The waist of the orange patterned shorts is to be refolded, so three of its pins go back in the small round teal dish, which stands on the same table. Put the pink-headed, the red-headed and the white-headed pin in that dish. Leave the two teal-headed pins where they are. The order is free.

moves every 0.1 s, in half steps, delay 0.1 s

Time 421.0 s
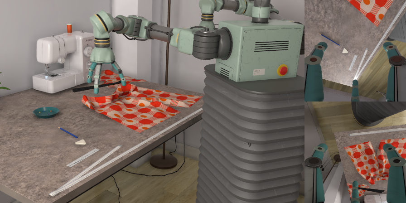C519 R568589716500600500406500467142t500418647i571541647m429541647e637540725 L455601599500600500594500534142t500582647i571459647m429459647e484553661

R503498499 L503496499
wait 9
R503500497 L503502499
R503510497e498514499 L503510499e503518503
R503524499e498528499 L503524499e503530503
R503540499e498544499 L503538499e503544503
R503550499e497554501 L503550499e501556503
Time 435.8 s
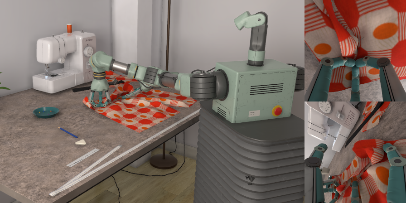C519 R470646740412530537528595488142t500418647i571541646m429540647e589620698 L438659691500600500591500459003t500509632i508495632m491495632e505615678

Ri500508499
Rm497512496 L503500499500502500500
L510494491500510500500
L518486481500520500500
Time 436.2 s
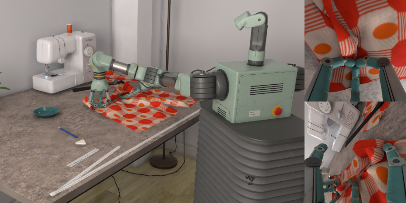C519 R470646740412531537528595488142t500418647i571541647m430540647e589620698 L438659691500600500591500458003t500509632i508495632m491495632e505615678

R505510498m497512495 L524480471500532500500
Ri500508498 L523476462500542500500
Rm496512495 L519478456500552500500
L513480451500556500500
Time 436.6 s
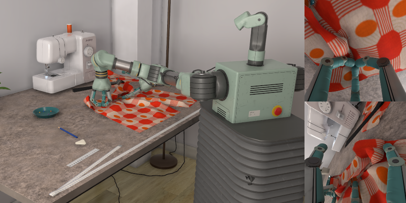C519 R469646740412531537528595488142t500418647i571541647m430541647e589620698 L441656686500600500581500442003t500509632i508495633m491495632e509612681

L509482450500560500500
L508484447500560500500
Ri500508497 L506484446497560501500
L507484449497558501500
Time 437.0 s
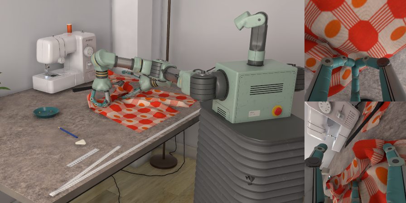C519 R470646740412531537528595488142t500418647i571541647m429541646e588620698 L443654678500600501557501418003t500508632i508495633m491495632e511606683

L506488464497542501500
L504492480
L503496493500508500500
hold
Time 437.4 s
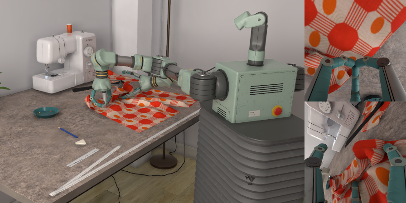C519 R469646740412531537528595488142t500418647i571541646m429541646e589620698 L443652672500600500537500407003t500508632i508495633m491495632e512602683

hold
Ri499508499
hold
hold
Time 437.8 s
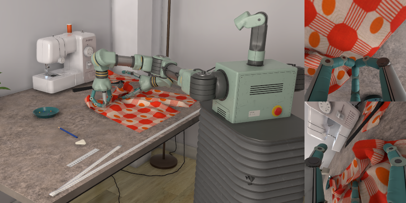C519 R470646740412531537528595488142t500418647i571541646m429541646e589620698 L443652672500600500537500407003t500508632i508495633m491495632e512602683

Rm496512496
L501498503
hold
R506510496
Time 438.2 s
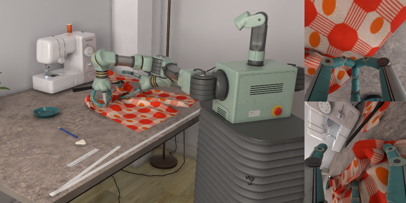C519 R470646740412531537528595488142t500418647i571541647m429541647e589620698 L443652672500600500537500407003t500508632i508495633m491495632e512602683

hold
hold
hold
Rm496513494 L473464492
L443436486
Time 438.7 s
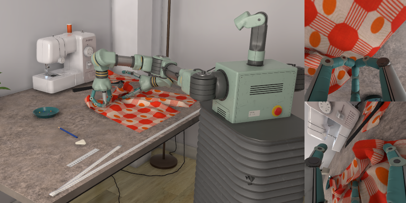C519 R470646740412530537528595488142t500418647i571541647m429541647e589620698 L443652673500600500537500407003t500508632i508495633m491495632e512602683

L416426480500504504500
Ri500507498 L404442477502508511500e423464449
L394464476505514521500
L385482475506518528500
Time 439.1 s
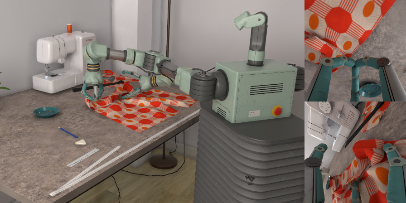C519 R470646740412530537528595488142t500418647i571541647m429541646e589620698 L431643670498600500535501406003t500508632i508495633m491495632e502595677

L380494472505520530500
L376500471505520530500
Rm496513496 L374502472505520530500
L374502472505520530500
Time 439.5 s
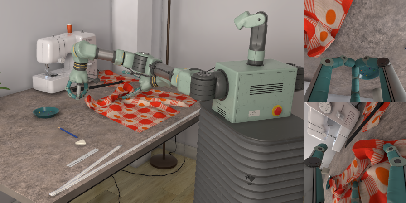C519 R470646740412530537528595488142t500418647i571541646m429541646e589620698 L411641666483598504524508403003t500508632i508495633m491495632e490596668

L380506472507520533500
Ri500508499 L386512473507520533500
L399532478507516526500
L413552481505512519500
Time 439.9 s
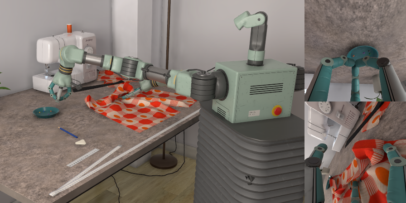C519 R470646740412530537528595488142t500418647i571541646m429541647e589620699 L390642661468594510511514402003t500508632i508495633m491495632e478598655

L443566486
L471566493
Rm495513494 L492546499
hold
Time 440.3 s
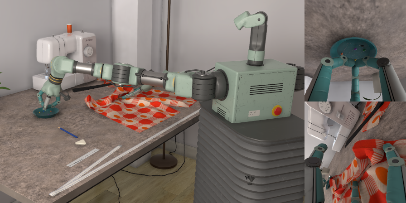C519 R470646740412531537528595488142t500418647i571541647m429541647e589620699 L378651659461591513505516401003t500508632i508495633m491495632e471603642

hold
Ri500508497
hold
hold
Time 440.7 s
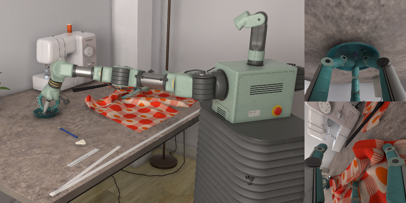C519 R470646740412531537528595488142t500418647i571541647m429541647e589620698 L377655659461591514505517402003t500508632i508495633m491495632e470604641

hold
hold
L507498498
hold
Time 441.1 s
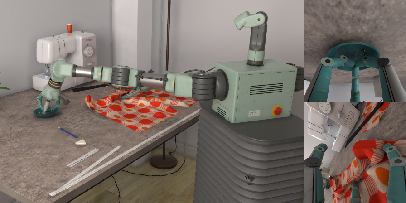C519 R470646740412530537528595488142t500418647i571541646m429541647e589620699 L377655659460591514504517402003t500508632i508495633m491495632e470604641

hold
L505496498
hold
Ri500507499
hold
Lt500498499i498501498m503501498
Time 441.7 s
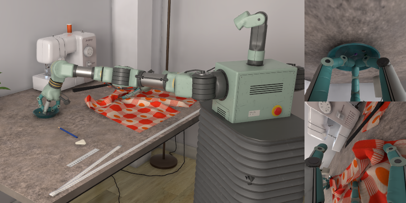C519 R470646740412530537528595488142t500418647i571541646m429541647e589620699 L378655659461591514504517402003t500508632i508495633m491495632e471605642

Lt500501500i499500500m501500500
L503494497t500502500i501499500m499499500
Lt500503500i503499500m497499500
L510472502t500504500i504498500m496498500
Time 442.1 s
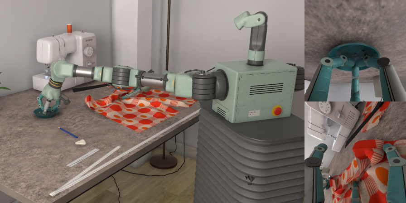C519 R470646740412531537528595488142t500418647i571541647m429541647e589620698 L378654659460591514504517402004t500510632i509495633m491495632e471605642

Ri501508498 L520434508t500507500i506497500m495497500
L540414518498506499500
L563422527494512493500
L584450537489522489500
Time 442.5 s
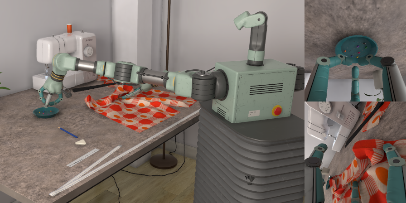C519 R470646740412531537528595488142t500418647i571541647m429541647e589620699 L381645661461591514503516401017t500516632i514492633m486492632e473601647

L604472547487526484500
L618488555487530484500e573490589
L625494560488530482500e576484586
L629496561488530482500
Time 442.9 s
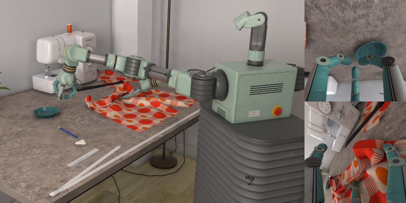C519 R470646740412530537528595488142t500418647i571541647m429541647e589620698 L398640669470595513489510401018t500517632i515492633m485492632e483598661

Rm495513494 L629494561486530482500
L629498561486530482500
Ri501507497 L629498561486530482500
L629498561486530482500
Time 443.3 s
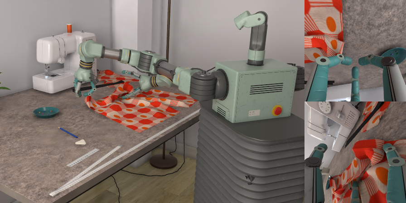C519 R470646740412530537528595488142t500418647i571541647m429541646e589620698 L420640679482598510473505404018t500517632i515492633m485492632e498595674

L629496561486530482500
L621498558486532482500
L608498553484534481500
L596518546488530482500
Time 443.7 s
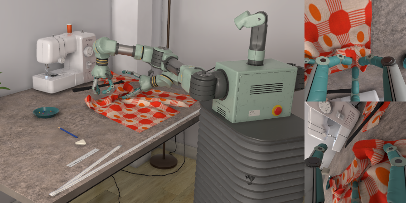C519 R470646740412530537528595488142t500418647i571541646m429541646e589620698 L441640689493600504456501410018t500517632i515492633m485492632e513592683

L584548539492520488500
Ri501507499m496512495 L564558529
L538542517
hold
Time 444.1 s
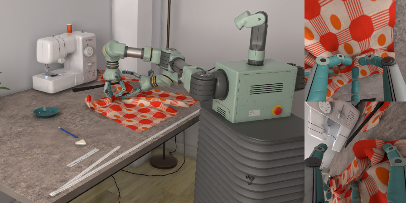C519 R470646740412530537528595488142t500418647i571541646m429541646e589620698 L454647695499600500446500416018t500517632i515492633m485492632e523594688

Ri500508498
Rm495512496
hold
L503498499
